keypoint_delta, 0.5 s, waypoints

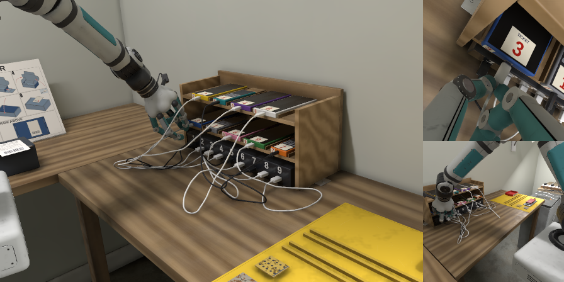R -114 374 1166, 49 82 28, 37 10 -92, 21, tips 0 -9 148, -20 7 93, 4 7 149, -23 31 146, -37 -12 146. Base. Camera 459, -2 34 94, 100 7 0

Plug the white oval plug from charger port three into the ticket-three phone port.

R502500501505502487495499514t500508494i500500500m499495496r500500500l500500500 B500500500
